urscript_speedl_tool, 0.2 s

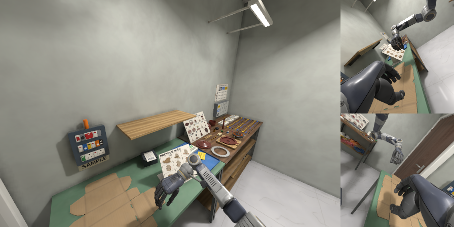R -26 556 372, -35 91 -22, -78 -42 -47, 30, tips 15 24 124, 21 70 125, 4 69 125, -12 70 122, -28 72 109. L -280 558 148, 26 91 33, -56 42 -71, 30, tips 15 -25 124, 21 -69 125, 4 -70 125, -12 -70 122, -28 -72 109. Base. Head -29 17. Camera 708, 0 30 95, 100 0 0

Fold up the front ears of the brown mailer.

speedl(in_tool([0.000, 0.004, 0.001, 0.00, 0.00, 0.00]), a=5) # right
rq_move(174) # right
set_thumb([0.000, 0.000, 0.000]) # right
set_index([0.000, 0.000, 0.000]) # right
set_middle([0.000, 0.000, 0.000]) # right
set_ring([0.000, 0.000, 0.000]) # right
set_little([0.000, 0.000, 0.000]) # right
speedl(in_tool([-0.002, 0.004, -0.001, 0.00, 0.00, 0.00]), a=5) # left
rq_move(176) # left
set_thumb([0.000, 0.000, 0.000]) # left
set_index([0.000, 0.000, 0.000]) # left
set_middle([0.000, 0.000, 0.000]) # left
set_ring([0.000, 0.000, 0.000]) # left
set_little([0.000, 0.000, 0.000]) # left
set_base([0.152, 0.186, -0.17])
set_head([0.00, 0.00])
